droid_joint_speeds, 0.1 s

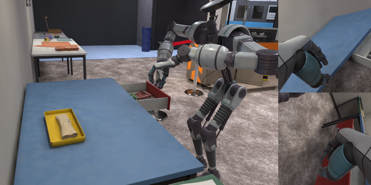R joints 76 98 -103 134 65 -8 -64, 372 -354 762, 52 -6 -85, 0 100 -7, 28, tips 21 34 153, 30 82 154, 6 82 154. L joints 103 70 -84 131 48 -50 49, 646 193 1006, 19 -9 -98, -88 42 -22, 28, tips 21 -34 154, 30 -82 154, 6 -82 155. Torso joints 451. Base. Camera 1310 1504 1433, -36 -87 -33, -93 37 4

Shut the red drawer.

[0.84, -0.11, -0.91, -0.14, -1.28, 0.11, 1.09, 0.76, 0.000, 0.000, 0.000, 0.000, 0.000, 0.000, 0.000, 0.000, 0.000, 0.00, -0.01, 0.00, -0.01, 0.00, 0.00, 0.00, 0.76, 0.000, 0.000, 0.000, 0.000, 0.000, 0.000, 0.000, 0.000, 0.000, 0.000, 0.000, 0.000, 0.00]
